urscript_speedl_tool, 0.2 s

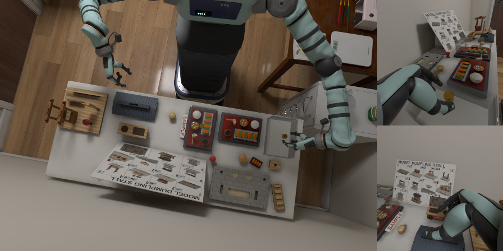R -244 939 316, 62 75 -24, -37 0 -93, 26, tips 13 12 104, 12 66 105, 5 36 62. L 434 1073 97, -39 81 43, 74 1 67, 24, tips 13 -14 104, 13 -65 105, 5 -37 62. Base. Camera 1184, 0 99 14, 100 0 0

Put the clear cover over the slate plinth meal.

speedl(in_tool([-0.001, 0.001, 0.000, 0.00, 0.00, 0.00]), a=5) # right
rq_move(172) # right
set_thumb([0.000, 0.000, 0.000]) # right
set_index([0.000, 0.000, 0.000]) # right
set_middle([0.000, 0.000, 0.000]) # right
speedl(in_tool([-0.015, -0.005, 0.058, -0.12, -0.01, 0.16]), a=5) # left
rq_move(178) # left
set_thumb([0.000, 0.000, 0.000]) # left
set_index([0.000, 0.000, 0.000]) # left
set_middle([0.000, 0.000, 0.000]) # left
set_base([0.000, 0.000, 0.00])
